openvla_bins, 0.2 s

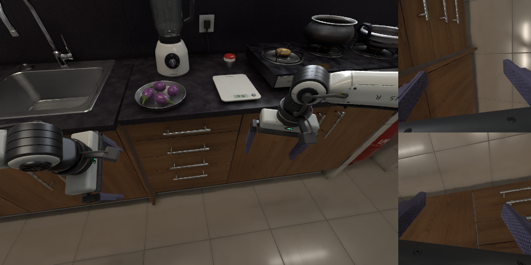R 224 63 540, 3 60 80, -98 -13 13, 128. L -242 119 500, 3 38 93, 18 91 -38, 128. Base. Head -10 45. Camera 1228, 0 -71 -71

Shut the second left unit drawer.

done
